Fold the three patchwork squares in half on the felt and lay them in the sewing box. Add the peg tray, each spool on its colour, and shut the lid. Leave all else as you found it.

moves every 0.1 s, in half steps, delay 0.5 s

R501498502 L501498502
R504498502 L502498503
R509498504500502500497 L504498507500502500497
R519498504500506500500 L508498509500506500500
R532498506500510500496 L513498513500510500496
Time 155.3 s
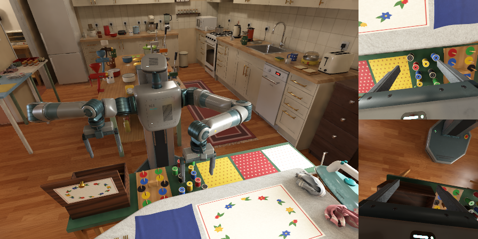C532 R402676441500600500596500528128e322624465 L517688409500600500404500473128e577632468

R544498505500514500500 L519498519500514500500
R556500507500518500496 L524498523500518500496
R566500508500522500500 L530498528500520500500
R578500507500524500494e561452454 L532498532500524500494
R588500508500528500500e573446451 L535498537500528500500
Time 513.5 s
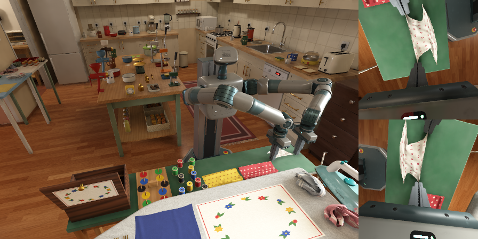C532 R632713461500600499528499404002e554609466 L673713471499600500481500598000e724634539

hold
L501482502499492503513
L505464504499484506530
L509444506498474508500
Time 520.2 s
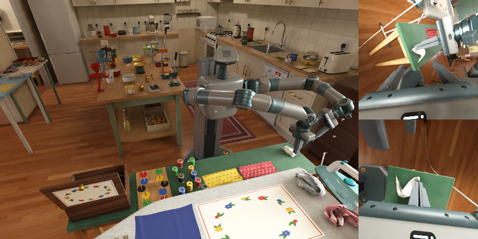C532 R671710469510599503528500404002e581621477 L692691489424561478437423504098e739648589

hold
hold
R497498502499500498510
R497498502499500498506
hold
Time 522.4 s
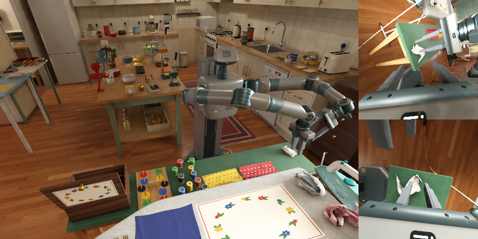C532 R669705469512599503528499404050e579619476 L692691489424561478437423504098e739648589

R444492505499500506503
R453494504
R466496503500500504500
hold
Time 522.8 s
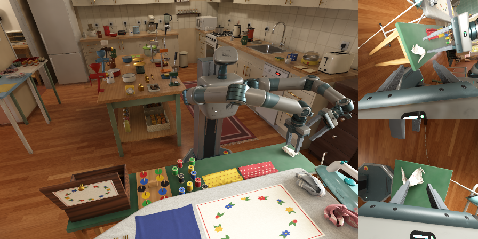C532 R661699469512599503528499404067e571612474 L692691489424561478437423504098e739648589

hold
R497498502500500500500
hold
hold
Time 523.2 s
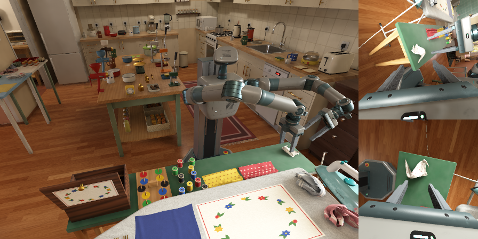C532 R653698470510600502528499404070e565607473 L692691489424561478437423504098e739648589

R496498500 L497496502499502498500
R493496500 L496496500500504496500
R486496497499500503500 L493496500496506490500
R481494496499500503497 L493494500496508486495
R475494494498500504500 L492492498493512481500
R470494493498500504500 L491490496492516477496
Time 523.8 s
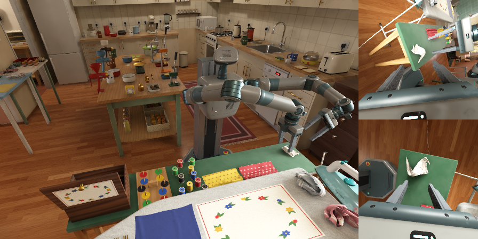C532 R651698470509600502528500404070e563606472 L692691489424561478437423504098e739648589

R463494490499502506500 L488490496490518473500
R460492490499502506495 L485490495490520469495
R458492489 L485488495489522467500
R455492488499500506500 L484488494489524467495
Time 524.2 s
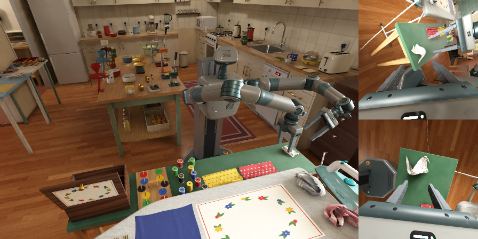C532 R650698469508600502528500404070e563606472 L692691489426564479434425506093e739647588

R453492485499500506500 L483488492489526467500
R453492485499500506495 L484490489487526465495
R453492485499502506500e475488497 L482492490490526466500
R453494485 L482492490490526466496
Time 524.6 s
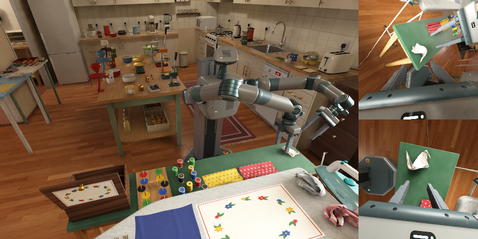C532 R645697468505600501527499404062e560604472 L691690488434573482425436516084e738644585

R455496488 L479492490492528469500
R456496487499502503496 L477494491493528474496
R456496487 L474498488496528474500
R456496487 L473498487497530476495e484470449
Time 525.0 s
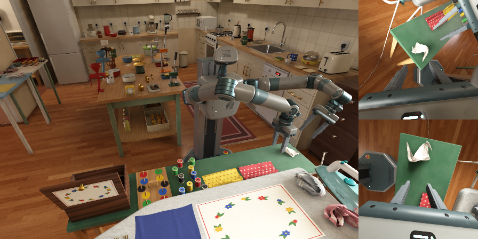C532 R638696465502600500527499404057e555602470 L688688486446583486418452531074e738641580

R455498486 L467500485497532476500
R454498487500500500496 L463498483498536475495
R453498485500502500500 L457500480498538475500
R453498485 L453498475497540473495
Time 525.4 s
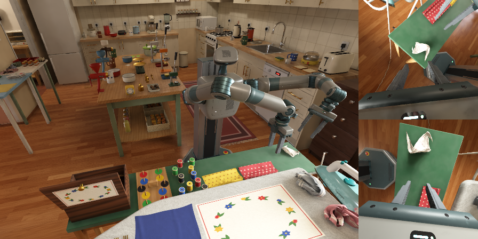C532 R631695463501600500526500404053e549600469 L685687485460591489417469546066e736637573

R452498483 L450498473498540475500
R452498483500502500495e461496494 L447498472498542475496
R452498483 L444498472499540477500
R452498483500502500500 L440498469499540477496
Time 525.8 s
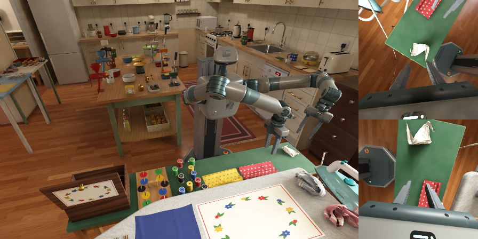C532 R624695460500600499526500403049e543599468 L681688482471595493423481561056e733632564

R450498484500502500500 L437498469500536481500e450472421
R452498483500502500496 L437498469499534484497e447474424
R452498483 L437498469500528488500e449478431
R453498485500502500500 L435498468499524491500
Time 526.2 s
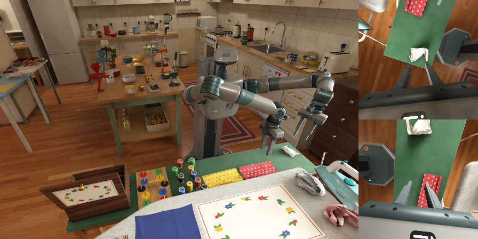C532 R617695457500600499525499403044e536599467 L673688477484599498437492577047e728627552

R452500483 L432500467500520496500
R450502482500502500496 L426506466499516498495
R448506481 L420512463500514500500
R447508479500502500500 L414520462498514501500e440502432
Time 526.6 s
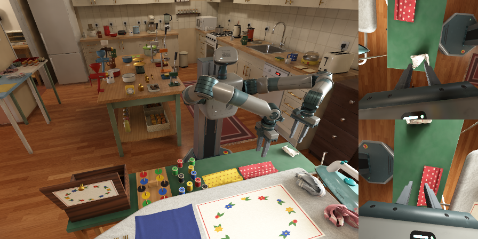C532 R609695454500600500524500403040e529598466 L664688472495600500454498589040e720622539

R445510480 L410526460498512501500
R445512480500502500496 L408530459497512499496
R446512482e460508497 L410532460500510500500
R450512482 L414534462500510500500
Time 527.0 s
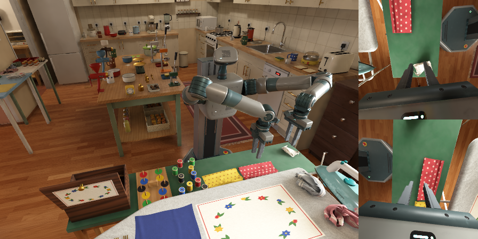C532 R601695451500600500523499403036e522598465 L653688467499600500466500594035e712620528

R455512486 L422532467500508500500
R464510488 L432528472498508501500
R470508490 L448522478
R479504492 L464516485
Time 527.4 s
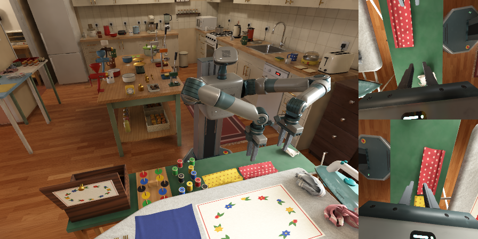C532 R593697448500600500522500402032e514599464 L639692460499600500473500596031e702620517

R489502498 L479508492
R496500500
hold
hold
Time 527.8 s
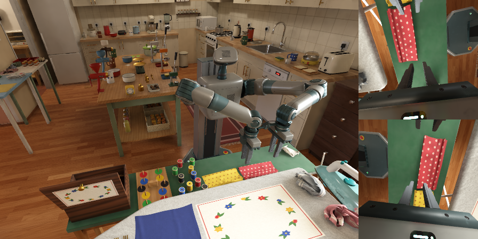C532 R585699445500600500522500402032e508600464 L626698454500600501478499597031e692623507

hold
L501498502
R501498502 L504498502
R504498502
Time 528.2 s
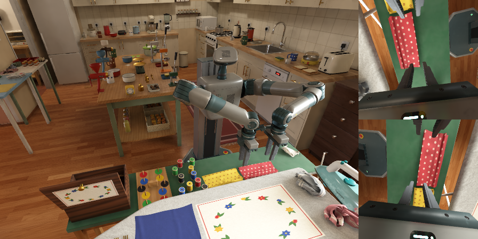C532 R583700443500600500522500402032e506601464 L621700451499600500479500598031e688625504

hold
hold
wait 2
R498510501500500500495 L499512503500500500496e495502496
R498524501500500500492 L498526504500500500493
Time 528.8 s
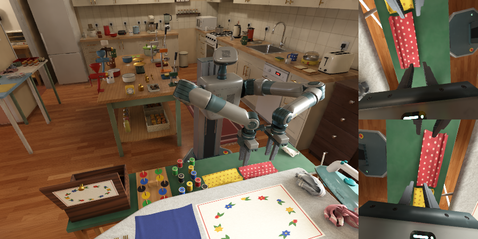C532 R583700443500600500522500402032e506601464 L622700451499600500479500598031e689625504

R498538501500498500500 L498542504500498500500
R498546501 L498548504
R498544501 L498546504
R498538501 L498536504
R498526501 L499528503
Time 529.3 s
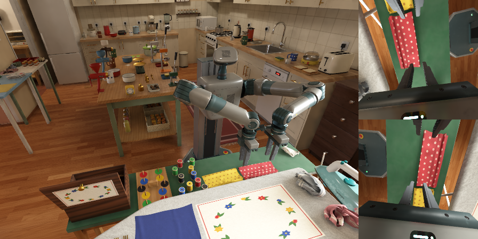C532 R583700443500600500522500402027e506601464 L622700451499600500479500598030e689625505

R498518501 L499518503
R499510503 L499510503
hold
hold
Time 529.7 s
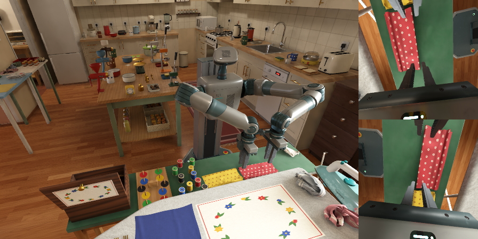C532 R583707443500600500522500403024e507605462 L621707452499600500478500598024e689628504

R499498503500500500497 L500498500499500498497
L500498500
R499498503500500500497 L500498500500500500496
L499498503
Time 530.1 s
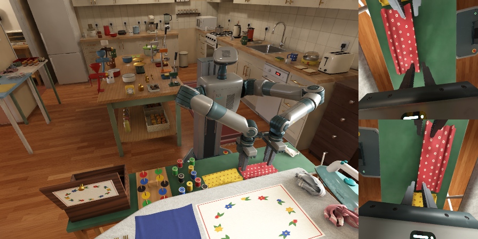C532 R583711443500600500522500403024e507607461 L621711452499600500478500598024e689631503

R499498503498500501495 L500498504500500500495
hold
hold
R499498503 L499498503
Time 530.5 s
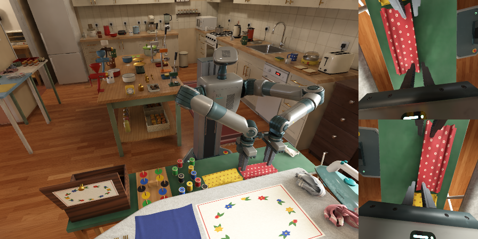C532 R583712443500600500522500403021e507607461 L621712452500600500478500598021e688631503

R499498503500500500495 L499498503500500500496
hold
L498498504500500500497
hold
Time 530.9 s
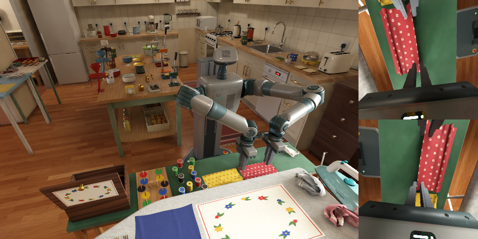C532 R583712443500600499522500403012e508607461 L621712452499600500478500598012e689631503

R499498503500500500495
hold
hold
hold
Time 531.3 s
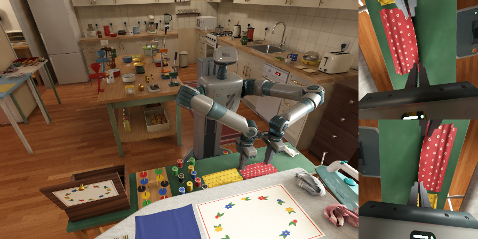C532 R583712444500600499522499403005e508607461 L621712452500600500478500598006e689631503

hold
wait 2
R501496502 L501496502
hold
hold
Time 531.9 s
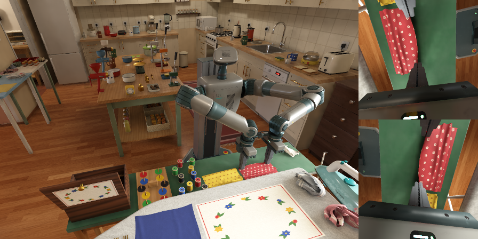C532 R583712444500600500522500403002e508607461 L621712452500600500478500598002e689631503

R499498503
R499498503
R501492502e503496501 L500492500
R502486499e504494502 L500486500
R504476495500498500500e502492503 L500476496498498501500
R505466492e500492504 L501468494
R504458488e499490506 L502460492
R503454486 L502454489500498500500
R505452485 L503452486
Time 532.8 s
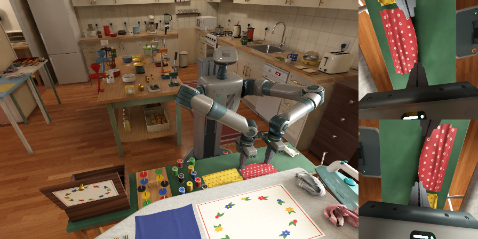C532 R583711444500600500522500403002e508606461 L621711452500600500478500598002e689630503

R505450482 L505450482
R507448481 L507446481e488476500
R506444480 L506444480e486474500
R505440482 L505440482e484470501
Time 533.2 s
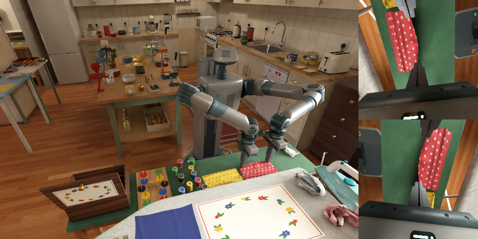C532 R583707442500600500523500403002e508604462 L621707451499600499477500597002e688628503

R503438486 L503438486
R500434496 L501434494
R496432505 L498430504
R489428512e487470520 L490426511
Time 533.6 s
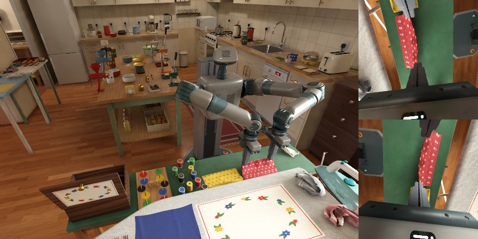C532 R584699439500600500523500403002e507602463 L622699448499600500476500597002e687625504

R485424517e483466522 L486426519
R481426522e480468525 L481426522
R479428523e477470524 L479428523
R476430522e475474523 L476430522
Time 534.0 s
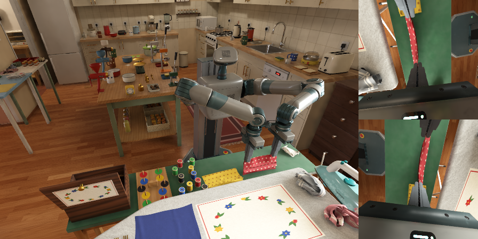C532 R585689437500600500523500403002e507599465 L623690446499600500477500597002e685620504

R473430522e473474524 L473430522
R469430522e471476525 L469430522
R466430524e468476525 L466430521
R465434523e468480525 L466432521
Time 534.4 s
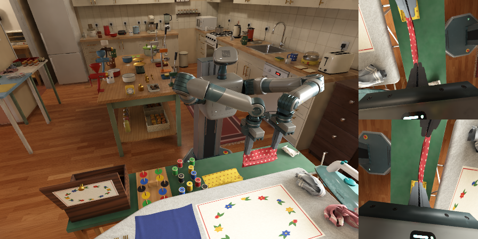C532 R583678439500600499523499403002e504593469 L621678448499600500476500597002e684613506

R466440521e472482523 L466440521
R473454517e477488517 L473452517
R480464513e484492512 L481466512
Re492496505 L490480506
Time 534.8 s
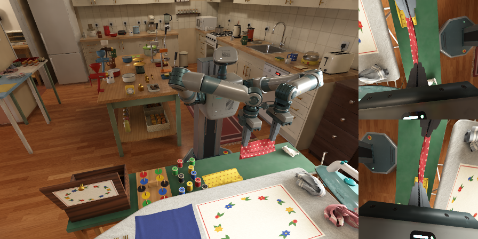C532 R579666442500600499523499403002e499588473 L617666451499600500477500597002e681607507

R496490505 L494490506
hold
hold
hold
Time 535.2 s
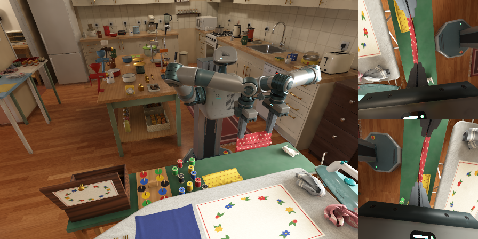C532 R573657445500600499523499403002e494585478 L611657454499600500476500597002e676601508

hold
L501498502
hold
hold
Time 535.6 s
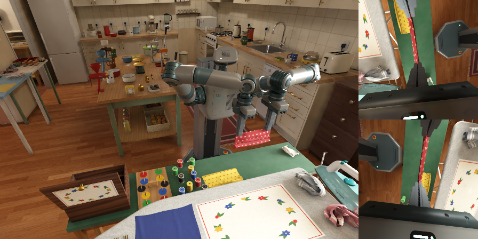C532 R572654446500600500523500403002e493584479 L610654454499600500476500597002e675600509

hold
hold
hold
B500499500
B500494500
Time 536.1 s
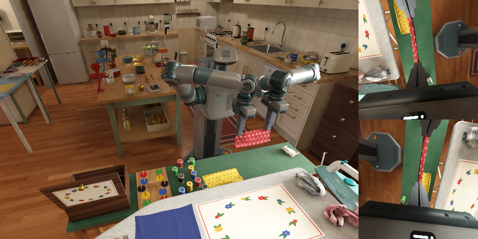C532 R572654446500600500523500403002e493584479 L610654454499600500476500597002e675600509

B500488500
B500481500
B500475499
R496498500 B500469499
B499464499
B499458500
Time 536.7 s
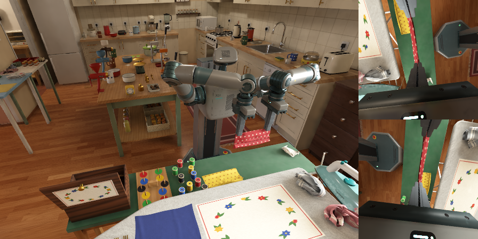C532 R571654445499600500523500403002e492584479 L609654454499600500476500597002e674600508

B500453500
B500448499
B499444499
B499439499
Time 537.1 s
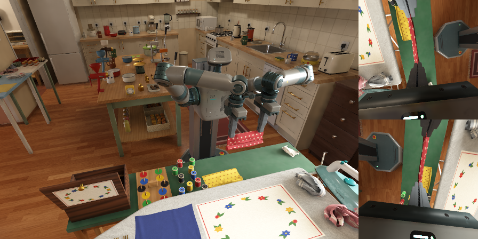C532 R559654442500600500523500403002e482584476 L598654451499600500477500597002e664600505

R498498504499500498500 B500436499
B500433499
B499430499
B499428499
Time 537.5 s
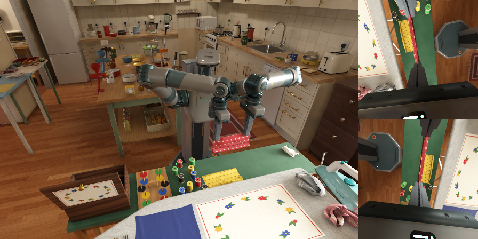C532 R539654436500600500523500403002e463584471 L578654445499600500477500597002e645600500

B499427499
B500426499
R501498502 B500425499
B499425498
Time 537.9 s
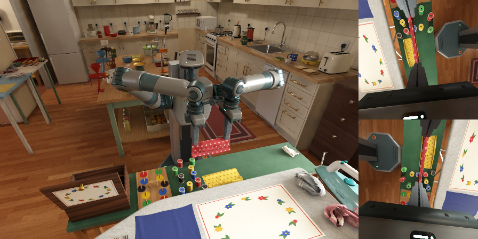C532 R512654429500600499523499403002e437584464 L550654437499600500477500597002e619600492

B499425498
B499427499
B499429499
B499431499
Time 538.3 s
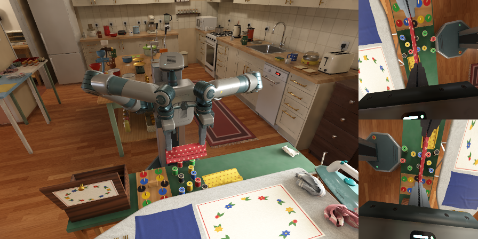C532 R481654420500600499522499403002e406584455 L520654429499600500477500597002e589600484

B500433499
B500437499
B500441499
B499445499
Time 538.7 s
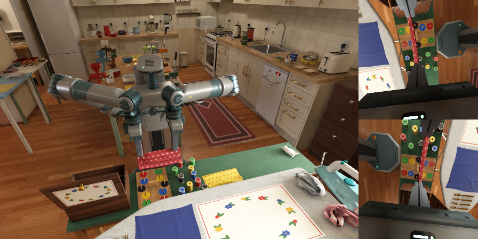C532 R450654412501600499522499402002e375584447 L488654420499600500478500597002e558600475

B499449499
B499454499
B500459500
B500465500
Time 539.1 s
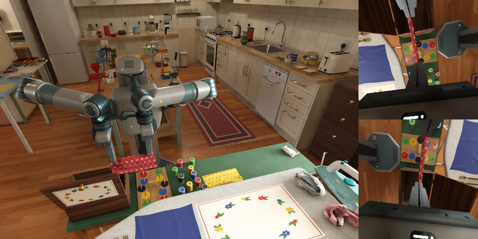C532 R422654404500600499522499402002e347584440 L461654413499600500478500598002e530600467

B500471500
B500477499
B500483499
B500490500
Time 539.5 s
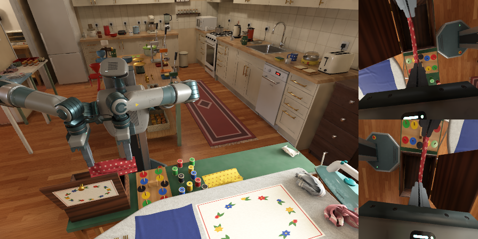C532 R401654399500600499521499402002e325584435 L440654407499600500478500598002e508600461

hold
hold
hold
hold
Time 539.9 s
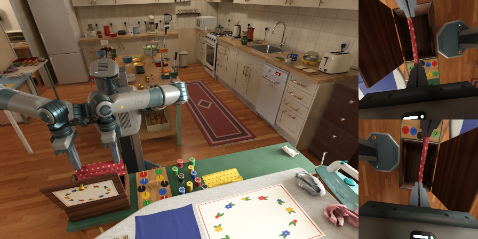C532 R390654396500600499521499402002e313584431 L429654404499600500478500598002e496600457

hold
hold
hold
R500500500497500499500 L500502500497500499500
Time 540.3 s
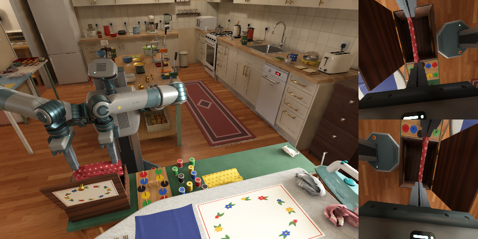C532 R389654396500600499521499402002e310584430 L428654404499600500478500598002e493600457

R497504495 L495504496
R490512488493498500500 L488512489492498498500
R483518480490498499500 L482518483489496498500
R479526475486496497500 L481524477486496497500
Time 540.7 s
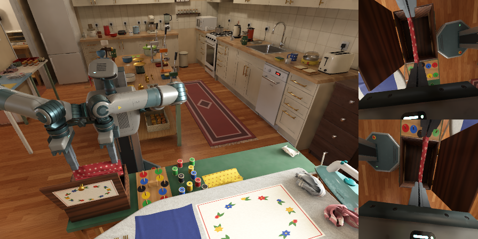C532 R389654396500600499521499402002e310584431 L427654404499600500478500598002e493600457

R480528472486498497500 L481528477486498497500
R483532473486498497500 L482532476486498497500
R487534473486498497500 L486536478486498497500
R494540475486498497500 L492540477485498498500
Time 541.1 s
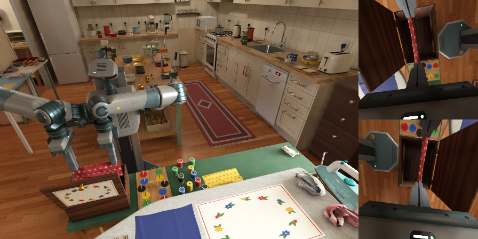C532 R388655394500600497522497402002e309584430 L426655402500600497478503597002e493600456

R498544478486498497500 L496544479485500498500
R500550478486500497500e496514490 L500550478486500497500e502516492
R502556477486500497500 L503556479486500497500
R503560479486500497500 L503560479486500497500
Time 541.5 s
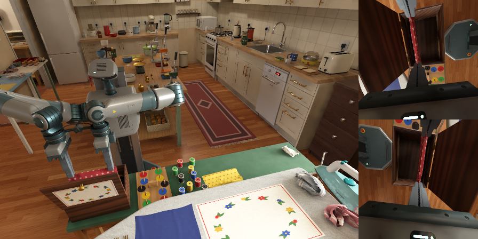C532 R385660389502599490523490403002e305586430 L423660398502599490476510597002e491601455

R503564482486500497500 L503564482487500499500
R503562486489500498500 L502562485490500499500
R502560492 L502560489492500498500
R501552497 L502554496496500498500
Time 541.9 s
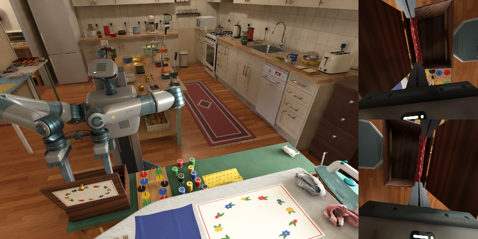C532 R384668385504598483523482404002e303589429 L422668394504598482476518595002e491604453

R500548504 L500550504
R499542510 L498544511503500501500e501520490
R498540515503500501500e493536478 L496538517
R495538522506500501500e492540477 L495536522504500502500
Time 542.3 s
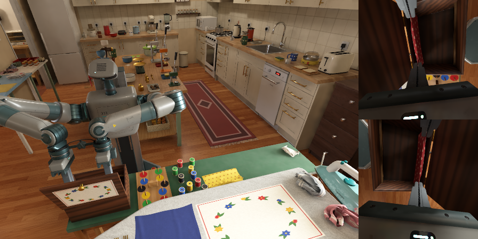C532 R384679382505597476523475406002e302592427 L422679391505597476476525594002e492608451

R494536525507500500500 L494536525506500501500
R495532529508500502500 L495534529508500502500
R495530534508500502500 L495532534511500502500
R494530539509500504500 L493530538511500502500
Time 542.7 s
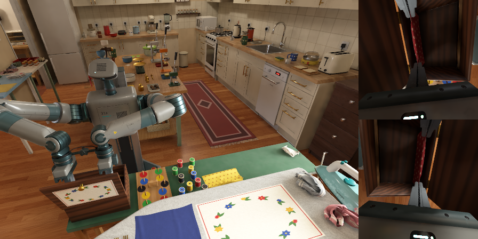C532 R384687382506597475523474406002e303596424 L422687391506597475477525594002e492612450

R492530540511500502500 L494530539512500504500
R492532543512500504500 L491530541512500504500
R492532543514500503500 L490532544512500504500
R491534546514500503500 L490532547511500502500
